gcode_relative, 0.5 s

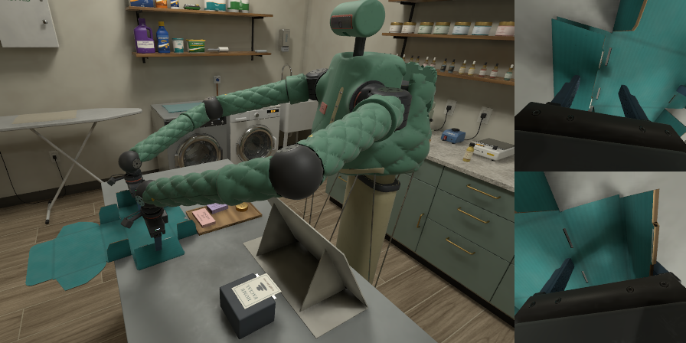R 956 -108 15, -2 5 -100, 25 -97 -5, 101. L 879 172 45, 5 -19 -98, 26 -95 20, 70. Base. Camera 782 1048 715, -26 -86 -44, -96 28 3

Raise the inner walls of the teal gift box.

T1 G91 G1 X-0.1 Y0.2 Z-0.3 A0.0 B0.0 C0.0 S100.5
T2 G91 G1 X-9.6 Y35.6 Z7.9 A7.7 B2.1 C0.1 S97.3
